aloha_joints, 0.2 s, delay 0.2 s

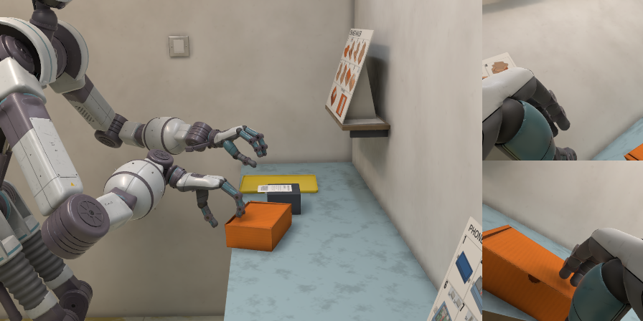R joints 51 36 -70 123 -25 -97 86, 601 -96 834, 43 -15 -89, 84 -31 45, 73, tips 21 11 153, 30 105 155, 6 103 154. L joints 34 48 -33 115 6 -8 41, 704 135 951, 65 -45 -61, -50 35 -79, 27, tips 21 -34 153, 29 -81 155, 6 -82 155. Torso joints 495. Base. Camera 604 -1655 1388, 3 97 -24, 100 -4 -3
[0.594, 0.842, -0.573, 1.999, 0.102, -0.131, 0.722, 0.23, 0.021, -0.034, 0.153, 0.029, -0.081, 0.155, 0.006, -0.082, 0.155, 0.883, 0.634, -1.228, 2.149, -0.430, -1.696, 1.507, 0.61, 0.021, 0.011, 0.153, 0.030, 0.105, 0.155, 0.006, 0.103, 0.154, 0.495, 0.000, 0.000, 0.000]

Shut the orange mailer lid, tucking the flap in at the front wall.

[0.594, 0.842, -0.573, 1.998, 0.103, -0.130, 0.723, 0.23, 0.021, -0.034, 0.153, 0.029, -0.081, 0.155, 0.006, -0.082, 0.155, 0.879, 0.699, -1.196, 2.164, -0.388, -1.656, 1.519, 0.62, 0.022, 0.011, 0.153, 0.030, 0.105, 0.155, 0.006, 0.104, 0.154, 0.495, 0.000, 0.000, 0.000]
